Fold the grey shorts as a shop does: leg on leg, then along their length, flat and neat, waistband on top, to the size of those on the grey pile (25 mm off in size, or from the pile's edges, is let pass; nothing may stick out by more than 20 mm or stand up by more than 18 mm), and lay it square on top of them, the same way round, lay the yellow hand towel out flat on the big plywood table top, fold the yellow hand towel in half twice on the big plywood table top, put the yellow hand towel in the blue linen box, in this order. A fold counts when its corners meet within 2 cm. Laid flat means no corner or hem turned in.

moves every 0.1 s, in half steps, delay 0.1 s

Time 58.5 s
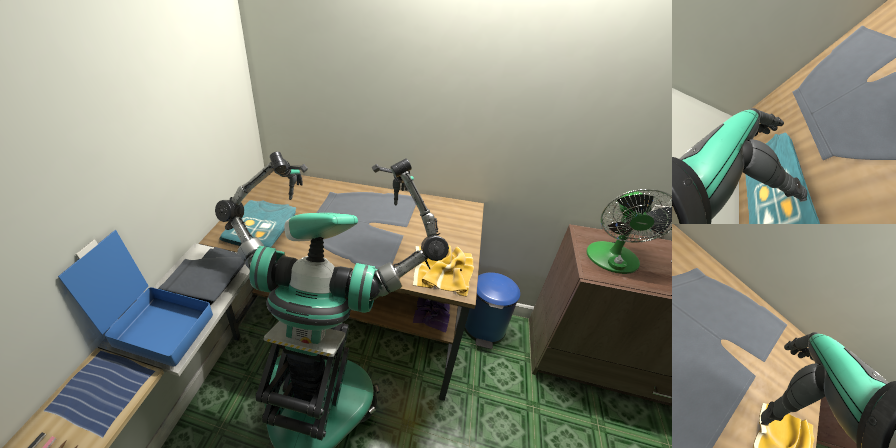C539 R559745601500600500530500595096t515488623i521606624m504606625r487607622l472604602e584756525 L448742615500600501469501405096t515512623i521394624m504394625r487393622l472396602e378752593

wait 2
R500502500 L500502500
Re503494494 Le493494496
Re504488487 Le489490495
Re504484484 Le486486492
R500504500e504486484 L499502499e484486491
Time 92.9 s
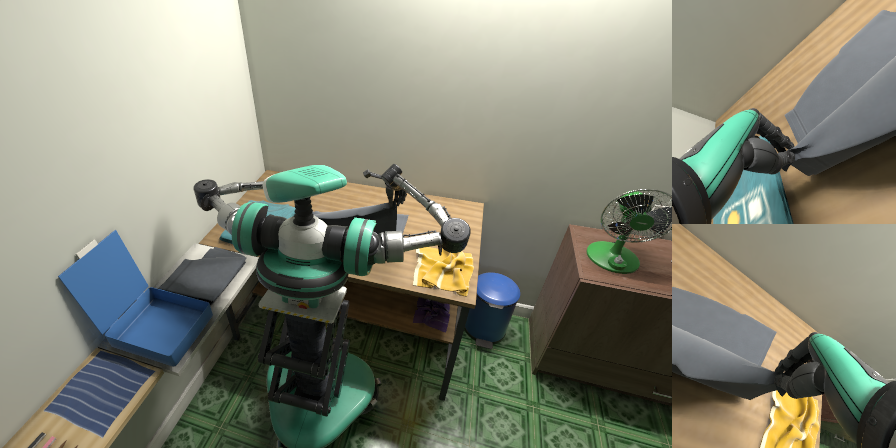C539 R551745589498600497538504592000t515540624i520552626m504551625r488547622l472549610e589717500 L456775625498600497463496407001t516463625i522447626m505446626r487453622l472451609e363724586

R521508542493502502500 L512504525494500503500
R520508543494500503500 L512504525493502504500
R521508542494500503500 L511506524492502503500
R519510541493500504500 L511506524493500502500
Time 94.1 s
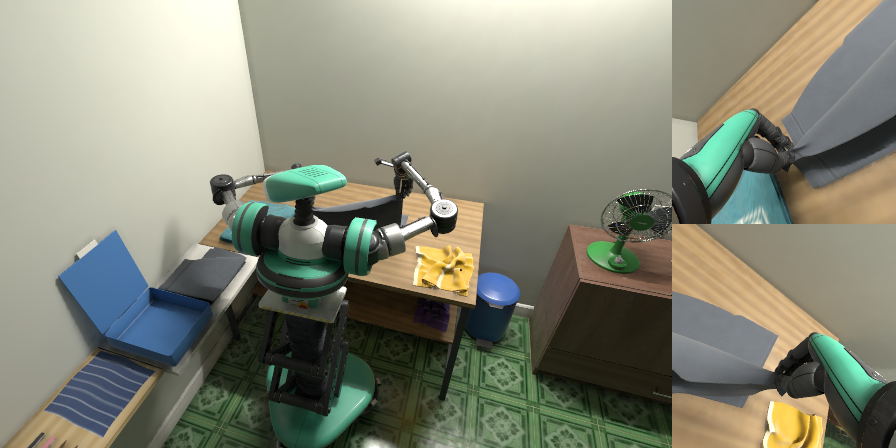C539 R562755616492598480538521590000t515540624i520552626m504551625r488547622l472549610e584715523 L462780640492598480463478410001t516463625i522447626m505447625r487453622l472451609e378724596

R516530535494500503500 L509514520493500502500
R514530535494500503500 L508516518492500503500
R512530534496500502500 L508516518493500504500
R514530532497500500500 L506516517494500503500
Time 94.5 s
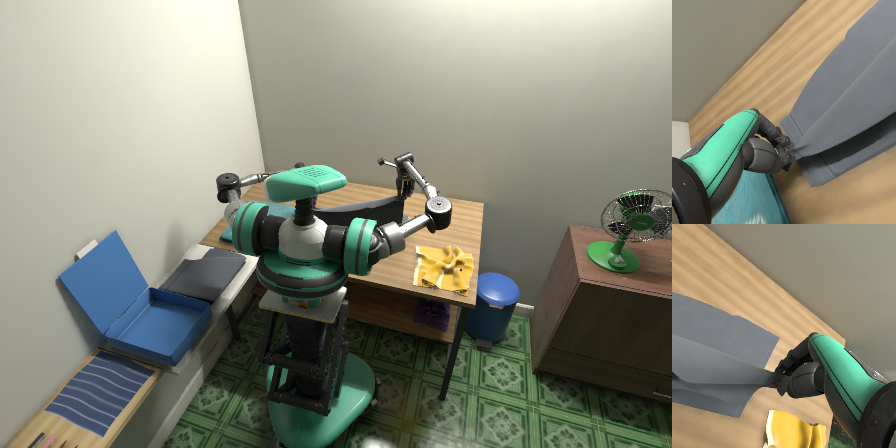C539 R565761623490597476537526589000t515540624i520552626m504551625r488547622l472549610e581717530 L464784645490596474464472411001t516463625i522447626m505447625r487453622l472451609e383725598

R514532529497502500500 L506516517494500503500
R515534528 L506518517494500503500
R514536529499500501500e485506524 L505518515494500503500
R512536528 L506518514493500502500
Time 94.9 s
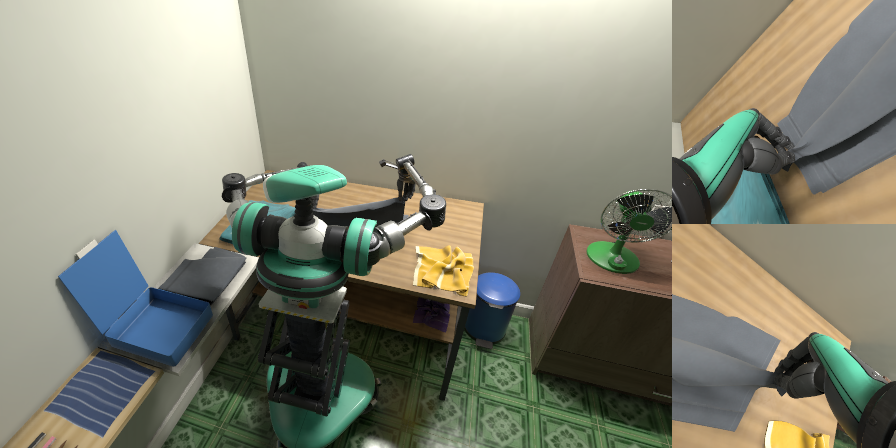C539 R568769630489596474537528588000t515540624i520552626m504551625r488547622l472549610e578720537 L465787648487594470464467413001t516463625i522447626m505447625r487453622l472451609e388727600

R512536525497500500500 L506518514493500502500
R511540524 L505520513494500503500
R509540522499500501500 L505518513494500503500
R509538520 L505520510494500503500
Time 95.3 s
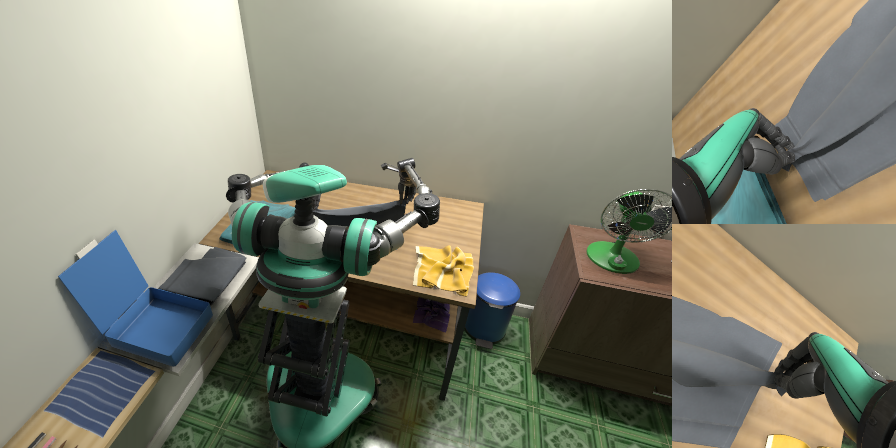C539 R570777635488595472537530588000t515540624i520552626m504551625r488547622l472549610e574723542 L467792651486593465465462414001t516463625i522447626m505447625r487453622l472451609e393729602

R509538517 L503520508494500503500
R508542518 L503520508496500502500
R506542517 L503520508496500502500
R506542514 L503520508496500502500
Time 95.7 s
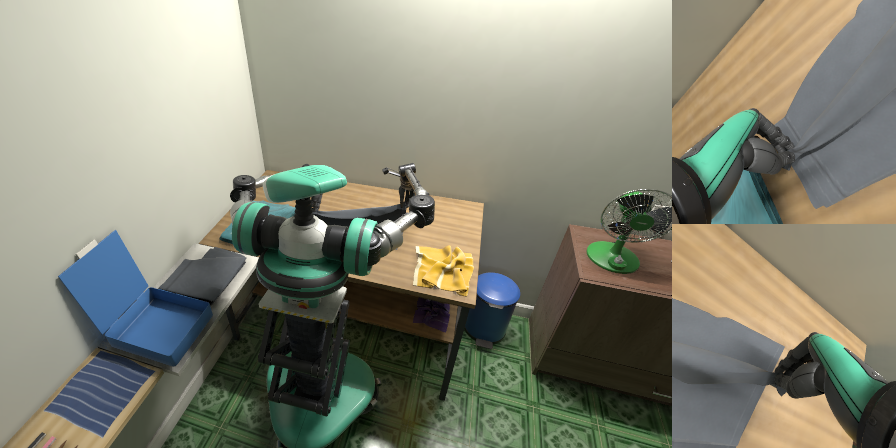C539 R572785639487595472537531588000t515540624i520552626m504551625r488547622l472549610e572726546 L467795653485591462465459416001t516463625i522447626m505447625r487453622l472451609e396731602

R506544514 L503522508496500502500
R507544513 L502520507496500502500
R505540510 L502518504497500503500
R504532507 L502516504497500503500
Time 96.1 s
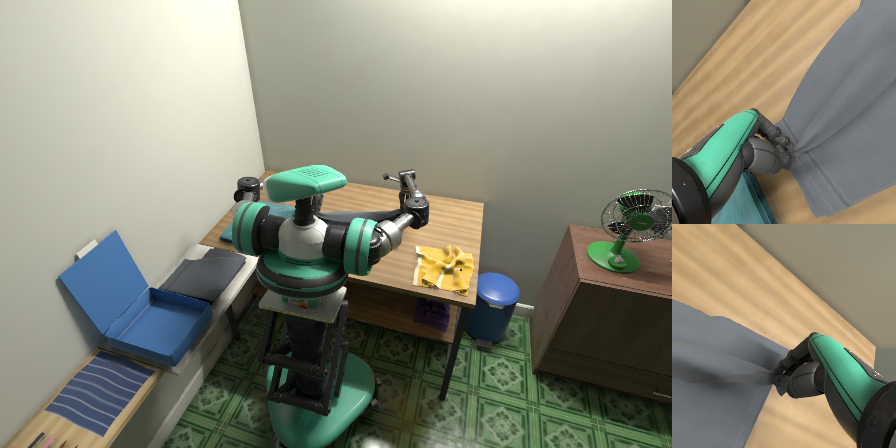C539 R574796642487595472537531588000t515540624i520552626m504551625r488547622l472549610e568732550 L468800655483589458466455417001t516463625i522447626m505447625r487453622l472451609e401734603

R502524504 L500512503
R501516501 L500508500497500500500
R500508500 L500504500
R500502500
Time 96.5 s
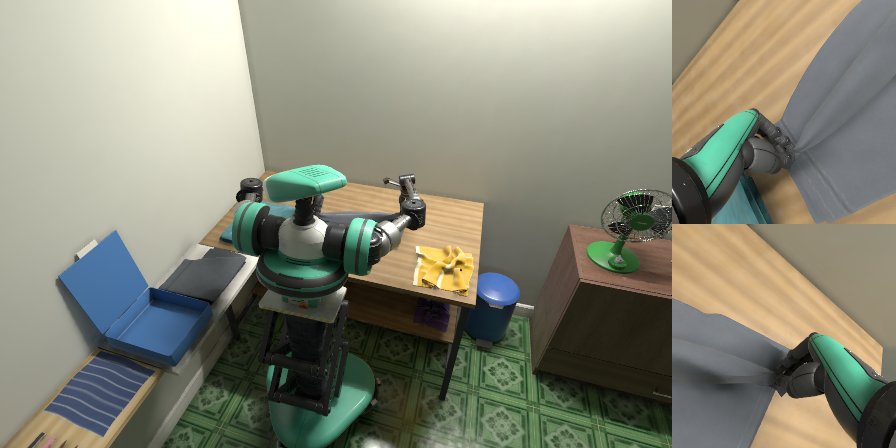C539 R574800643488595472537531588000t515540624i520552626m504551625r488547622l472549610e566734551 L468803655483588456467453418001t516463625i522447626m505447625r487453622l472451609e403735603

hold
R500498500499500499500
hold
hold
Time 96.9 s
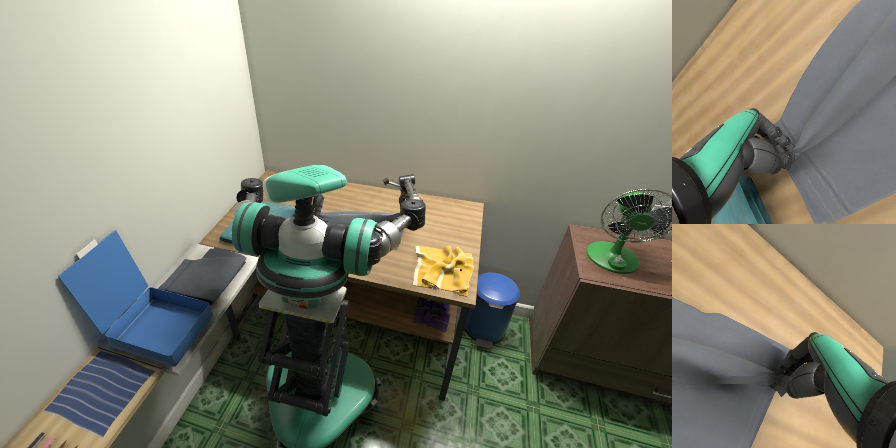C539 R574801643488595471537531588000t515540624i520552626m504551625r488547622l472549610e566734551 L468803655483588456467453418001t516463625i522447626m505447625r487453622l472451609e403735603

hold
R498494496 L498496496
R495486490503500500500e517484485 L497492494503500500500
R494478483 L495488490504500498500
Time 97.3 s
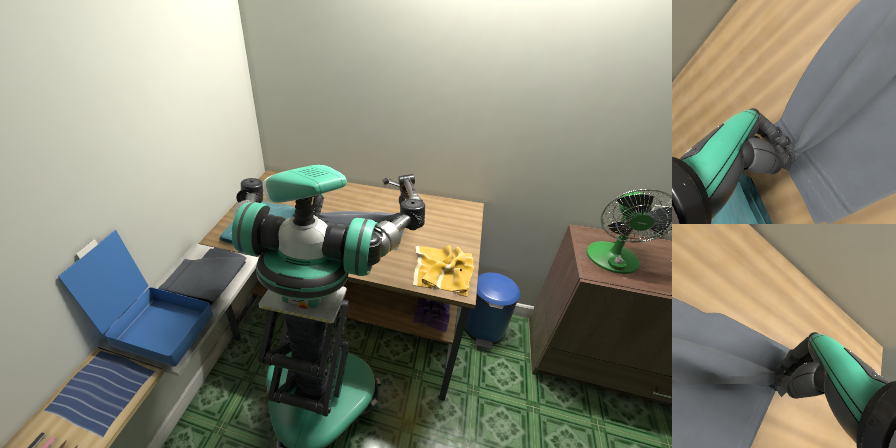C539 R574800643488595472537531588000t515540624i520552626m504551625r488547622l472549610e567733550 L468803655483588457467453418001t516463625i522447626m505447625r487453622l472451609e402734603

R491470478501500499500 L494484486504502498500
R489464473501500499500 L493480485506502497500
R488458469504500498500 L493476485507500498500e470480497
R485454466 L491476483507500498500
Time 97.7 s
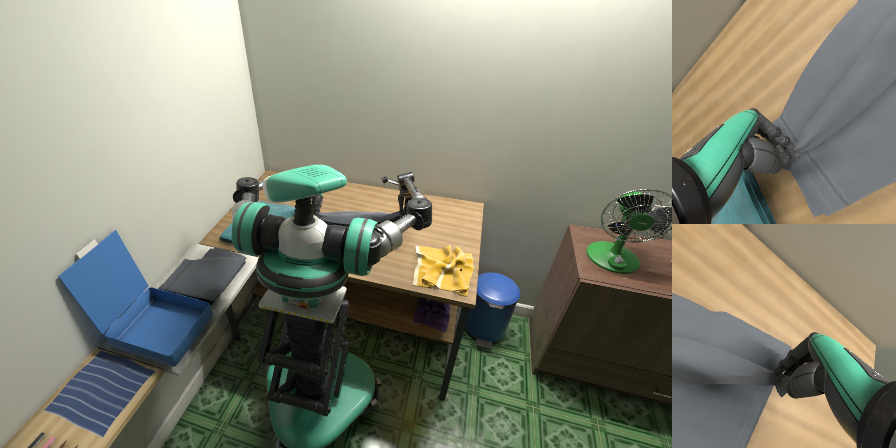C539 R572793638489596474537528588000t515540624i520552626m504551625r488547622l472549610e574728543 L467799652484590461465457416001t516463625i522447626m505447625r487453622l472451609e396732602

R484454465503500500500 L491478480506500497500
R485454466503500500500 L491478480507500496500
R485456466503500500500 L491476480507500496500
R486458465501500499500e518478467 L492476479507500498500
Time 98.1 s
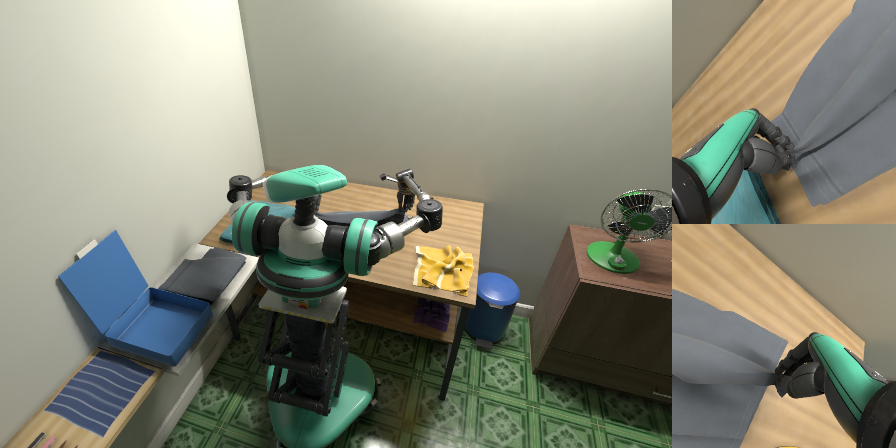C539 R569784631490597477537525589000t515540624i520552626m504551625r488547622l472549610e580725535 L465795649486593466465463414001t516463625i522447626m505447625r487453622l472451609e389729600

R486456465503500497500e516474466 L492478479507500498500
R485458464 L492480479506500497500
R484458465503500500500 L490480479506500497500
R484458465503500500500 L490480479506500497500
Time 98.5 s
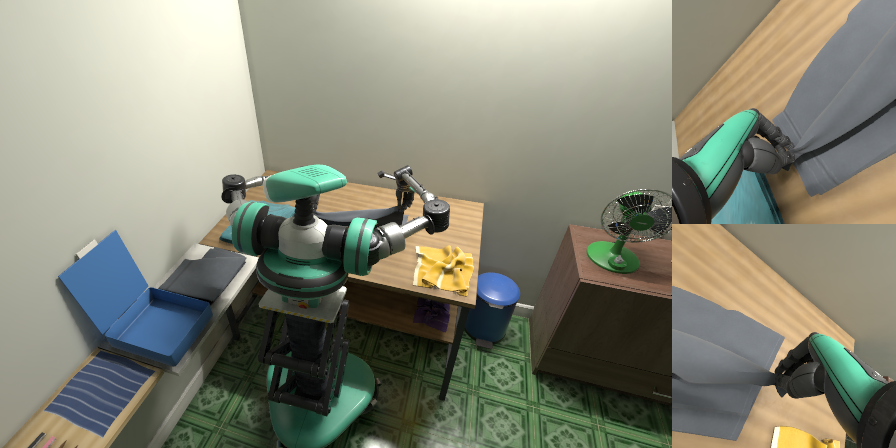C539 R566775624492597479538523590000t515540624i520552626m504551625r488547622l472549610e583720527 L464790644488595471464468412001t516463625i522447626m505447625r487453622l472451609e384727598

R485458464503500500500 L491478480507500498500
R485460464503500500500 L491478480507500498500
R485458464504500498500 L492478479506500497500
R483454462503500497500 L492478479506500497500
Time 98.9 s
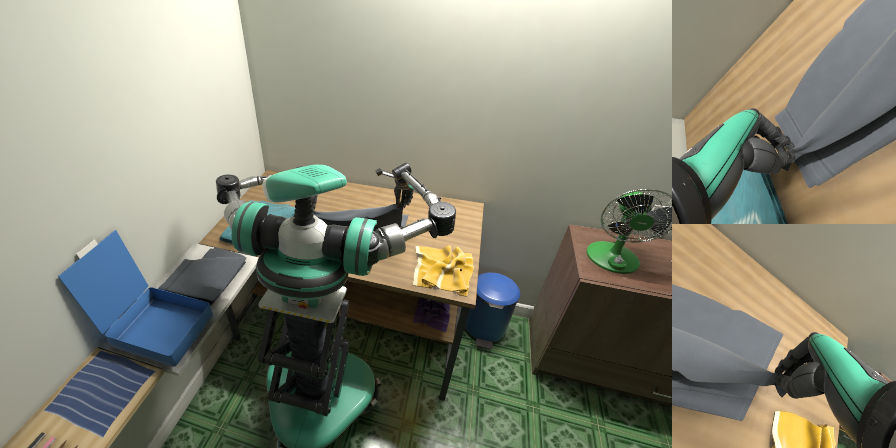C539 R563768617492598482538520590000t515540624i520552626m504551625r488547622l472549610e585719522 L462787641489596475464473411001t516463625i522447627m505447625r487453622l472451609e380726597

R483454462503500497500 L490478479506502497500
R485454464504500498500 L490478479506502497500i496524489
R483456462504498498500 L492478479506500497500
R483458462504498498500 L492480479506500497500
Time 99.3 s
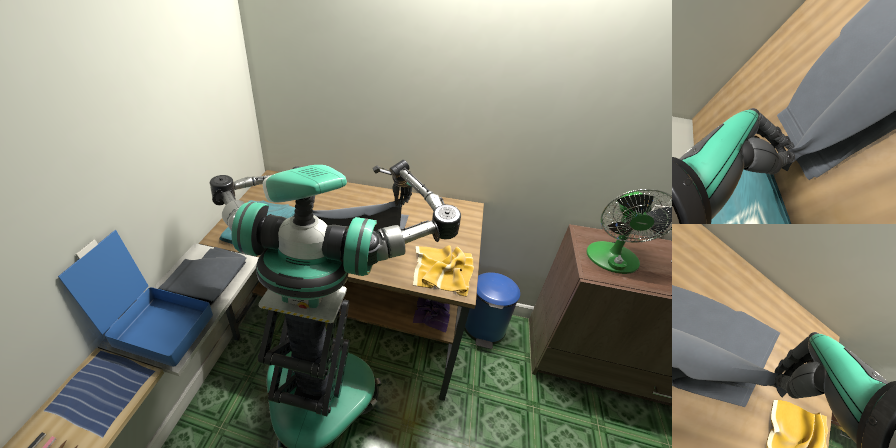C539 R560757608494599486539515591000t515540624i520552626m504551625r488547622l472549610e588717513 L460782636492598480463478410001t516463625i522447627m505447625r487453622l472451609e374725593

R485460461 L491480478506500497500
R483462459503500500500 L489482476507500498500
R482468458504500498500 L489484476
R480474457 L488486475504500498500
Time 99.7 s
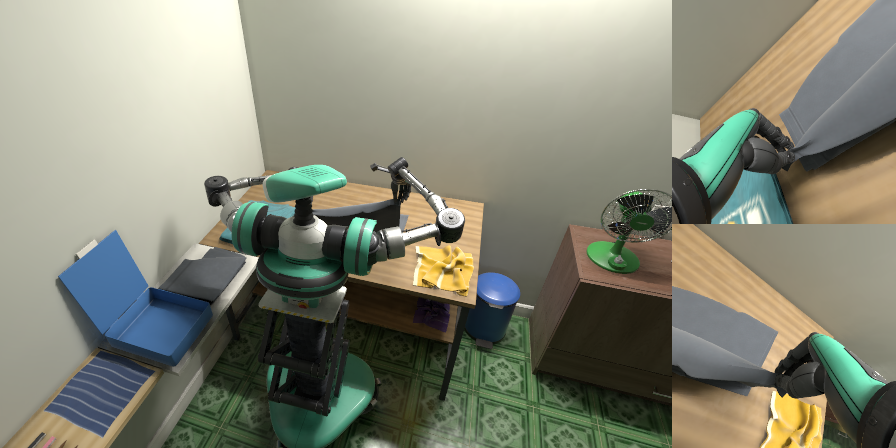C539 R557750601495599488538513592000t515540624i520552626m504551625r488547622l472549610e589717509 L459778632493599485463483409001t516463625i522447627m505447625r487453622l472451609e370724591

R480480457503500497500 L488486472506500497500
R480486454504500498500 L486488471508500497500e474494481
R480490451504500498500e502500463 L486490471508500497500e474494481
R482492455 L489492471506500497500
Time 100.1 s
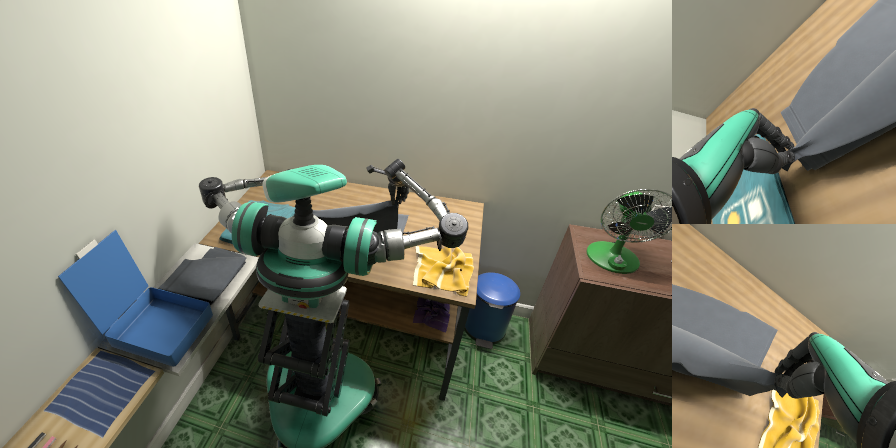C539 R552746590497600492538508592000t515540624i520552626m504551625r488547622l472549610e589717500 L456775626495599490462489408001t516463625i522447627m505446626r487453622l472451609e364723586

R483492462501500499500 L491494475504500498500
R488496472 L492496482504500498500
R492498482 L494498489
R497502494 L497502497
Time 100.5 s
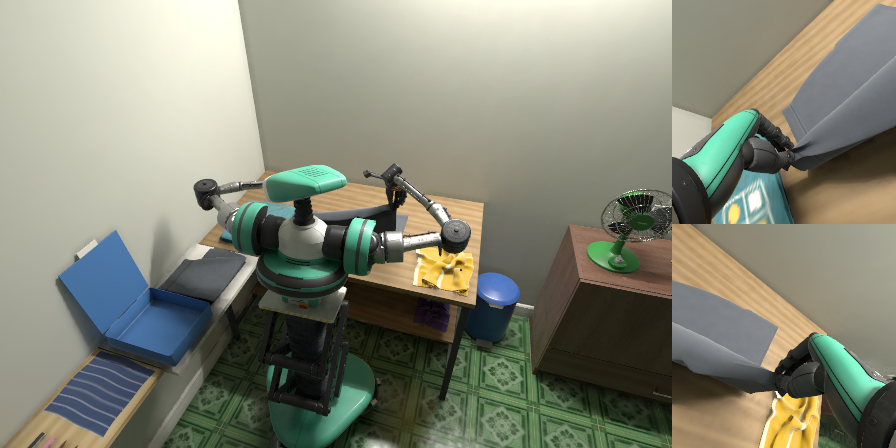C539 R549744583498600494539507592000t515540624i520552626m504551625r488547622l472549610e590718495 L454774621497600494462493408001t516462625i522447627m505446626r487453622l472451609e361723584

R503506506 L503504506
R508510518 L506506514
R512514525 L508508518
R512518531 L509510522
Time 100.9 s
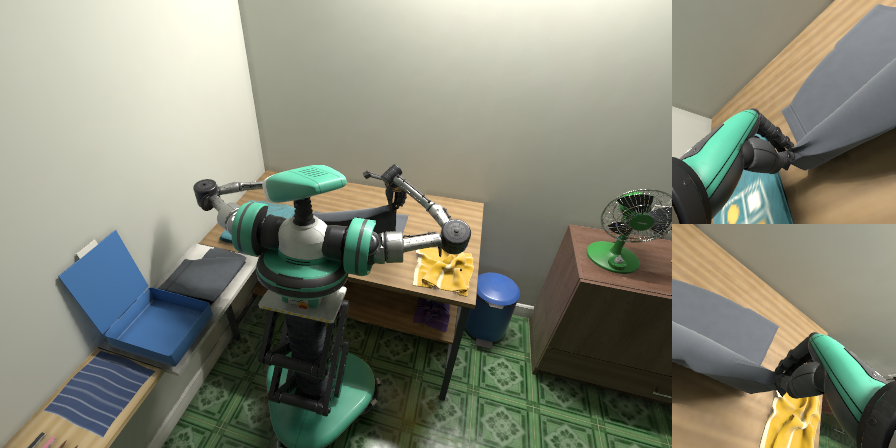C539 R550746584497600493539507592000t515540624i520552626m504551625r488547622l472549610e590718496 L455775622497600493462493408001t516462625i522447627m505446626r487453622l472451609e362724585

R515522534 L509512525
R516524535 L509514525
R516524535 L511514524
R515526534 L510514521
